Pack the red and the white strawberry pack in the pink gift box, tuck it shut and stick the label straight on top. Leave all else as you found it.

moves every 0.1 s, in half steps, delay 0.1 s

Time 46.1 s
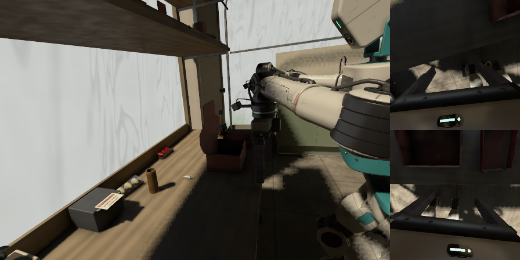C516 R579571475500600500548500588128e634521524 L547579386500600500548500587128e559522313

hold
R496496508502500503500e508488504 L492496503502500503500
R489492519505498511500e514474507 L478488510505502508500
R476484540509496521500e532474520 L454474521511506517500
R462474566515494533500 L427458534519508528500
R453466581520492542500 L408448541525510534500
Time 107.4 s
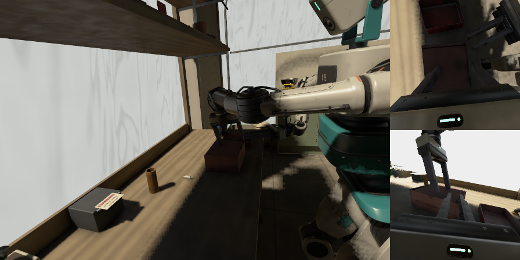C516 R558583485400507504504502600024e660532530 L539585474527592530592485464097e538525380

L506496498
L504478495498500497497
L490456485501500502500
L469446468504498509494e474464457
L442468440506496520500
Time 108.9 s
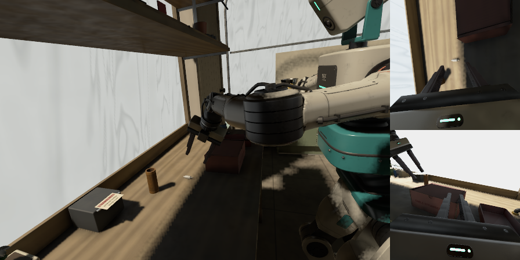C516 R558583485400507504504502600024e660532530 L494580429468584543585546473067e530520323

L408512410510496544494
L408512410510496544500
L409512412510498544494
L410510411509498542500
L412510409509496542494
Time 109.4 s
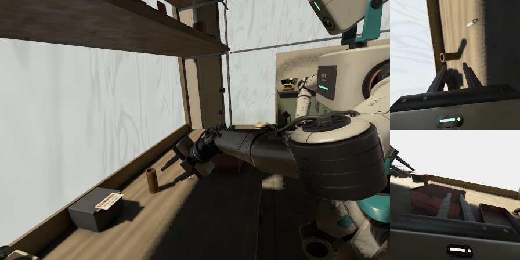C516 R558583485400507504504502600024e660532530 L466584402434557549556581483049e540529301

L418510415509496539500
L424510421510498537494
L437508433505498530500
L457508449503498522494
L464500464505498518500e528562513
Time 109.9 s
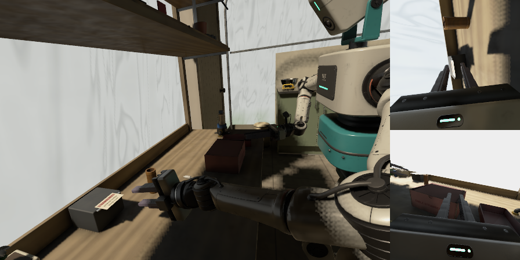C516 R558583485400507504504502600024e660532530 L445587379418528551526596490037e551546295

L465502465504500517497e530570524
L466502467504500517495e537586538
L470504465503498515500e538590551
L476506468500496512500e532570553
L488500482e516536532
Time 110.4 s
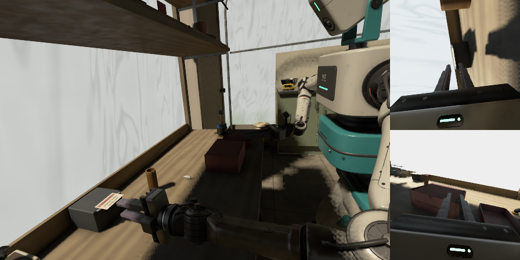C516 R558583485400507504504502600024e660532530 L436588370415514552512599493026e560566303

Le505512511
hold
hold
L486500507502500499497
L473502513
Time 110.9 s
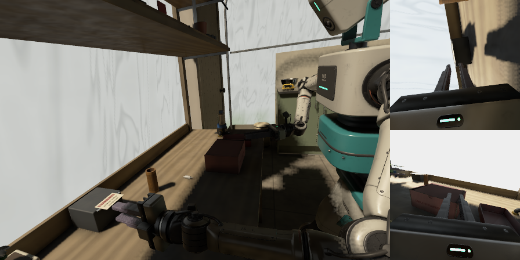C516 R558583485400507504504502600024e660532530 L434589367414511550510599494026e562571307

L463504517
L459506517
L460506519500500500496
L467506519500500500495
L472504516
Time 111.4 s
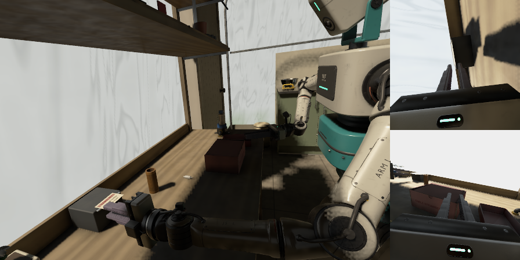C516 R558583485400507504504502600024e660532530 L426590371415511551510599494019e555572319

L477502513499498498494
L487502509
L497502502500500500496
L500502500
L499500498500500500497
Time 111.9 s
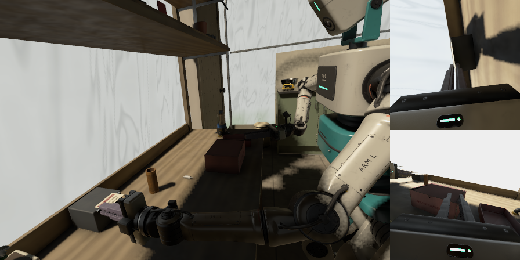C516 R558583485400507504504502600024e660532530 L420591375415512551510599494006e550570326

hold
hold
R496496501504496495500 L500496500492500503500
R488492500510490486497 L500494500483500507500
R478484500516484473500 L500492500473500510500
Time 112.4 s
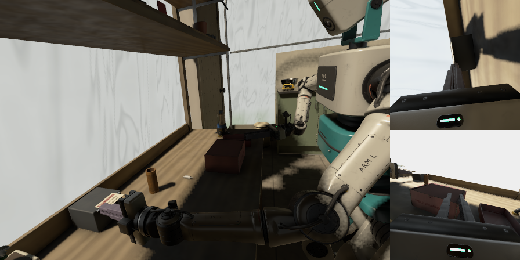C516 R557582485400508503503501600024e661531530 L420590375415512550510599492000e550570325

R473480499520478465500 L501490502467500512500
R478482495518480469500 L501490502472500511500
R483486497513484477500 L499490503481500508500
R486490497511486481500 L501488504484500505500
R487490499511488481500 L502484506486502507500
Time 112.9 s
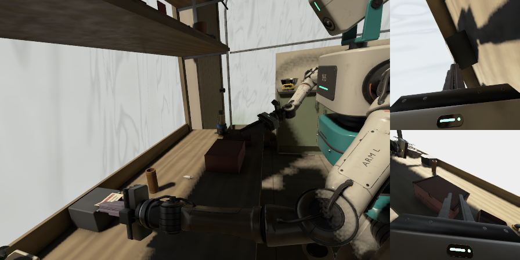C516 R552578485405532491487487598021e669520529 L420589375413517547501595469000e548564318

R487490499511488481497 L502480511486502507500
R487490499511488483500 L502474513487502506500
R488492500511488483500 L504474509487502506500
R490492499510488482500 L505476508490502507500
R491492497510488482500 L505474508490502507500
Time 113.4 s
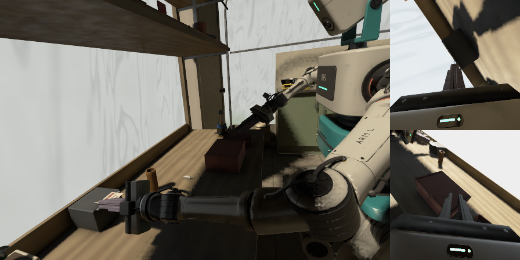C516 R547575485415550484471480594018e668519530 L420587376412520543497588453000e542550311

R486490497513486477500 L505464511492502505500
R482488498517482472500 L506454513494502506500
R481486493520476468497 L510446515496502505500
R477484491522472464500e397494510 L518434520507500503500
R473484491522470461500 L531424532514500500500
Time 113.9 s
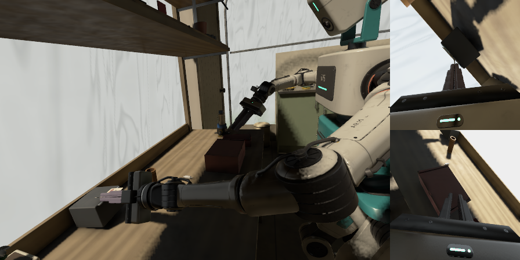C516 R542572484432571481452477584018e655521532 L421582379412522542494583444001e538540310

R468488492524470460500 L553456556514504496500
R466492491526470459494 L573466574513504498500
R465498494527470461500 L588474579512502500500
R465506494527468461500 L595482576509502499500e498494501
R464516492526468464500 L598490572508502497500e496498508
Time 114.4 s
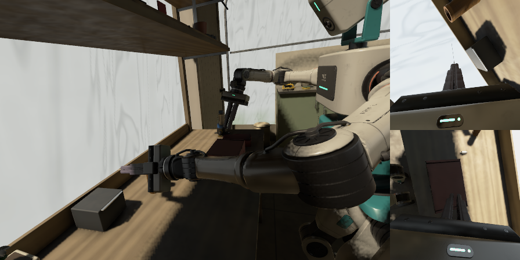C516 R533569482469594485422484561011e619516528 L437568394412517545494589454000e538533305

R465522494526472466500 L598492570506502498500e494506513
R475522498521480477500 L600500568506502498500e493514519
R484516498513488487503 L600502568506502498500
R493508500506494494500 L600504568503502498500
L599506567
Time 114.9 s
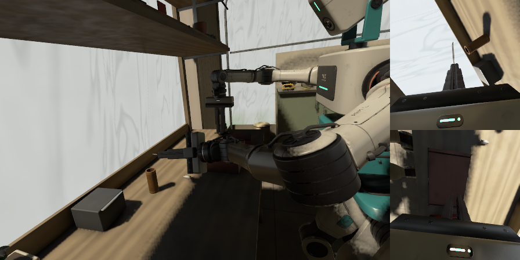C516 R526573480496600499408497540011e595512513 L462567411413516547496591460000e536535310

R498502501501500502495 L597508568502500499500
L598510570502500496500e487530568
R501500502 L598512570e489530579
L597514571501500497500e498538588
L595516572e505540595
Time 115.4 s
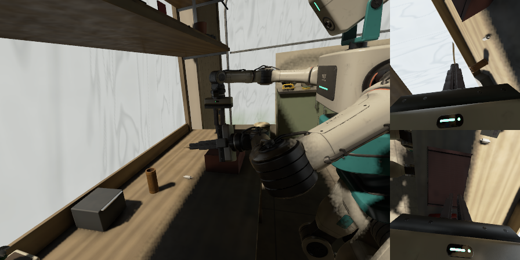C516 R525574480498600501407498538014e594512513 L492569432414518548498592461000e533544327

L593514573501500497500
L591514577498500497500
L589512578498500497500
L584512574e536526598
L574512566501500497500e537518586
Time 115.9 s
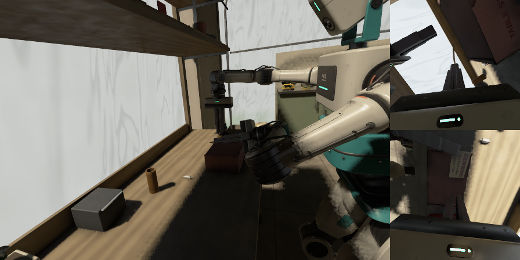C516 R525574480498600501407498538008e594512513 L518573452414521547500592460000e538555355

L553510549
L533508529499502498500
L515502512
hold
hold
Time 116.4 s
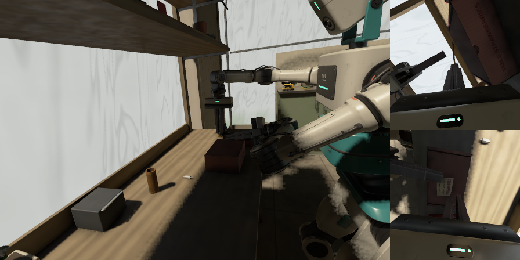C516 R525574480498600501407497538008e594512513 L531575463415522547501592460000e545558370

R502502499 L498502501e498508501
R506510494 L497508499
R512520490 L499516498499498498500
R519530485 L499524498
R522538483 L499530498
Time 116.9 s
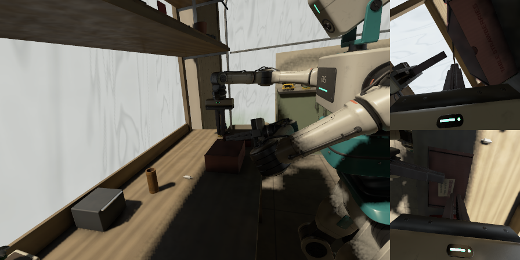C516 R527576479498600501407497538008e595514513 L530577463415523547502592460000e545560370

R521538484 L498528497500498500500
R521536484 L498522497
R515530490 L500512500
R507524496
R502518499 L500500500
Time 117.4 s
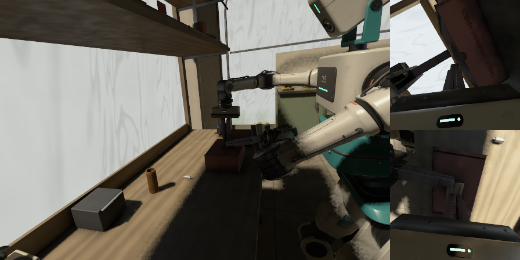C516 R532585475498600501407497538008e597518515 L530583463414523546503592460000e547562369

R500516500
R500520500
R500522500 L501496502
R501522502501500497500
hold
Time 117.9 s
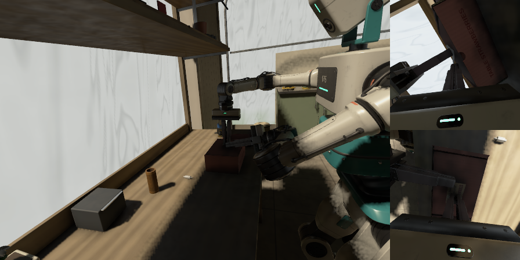C516 R532587475497600500408497538008e597520516 L530584463414524545503591459000e547562369

hold
L498500501500500500500
hold
hold
hold
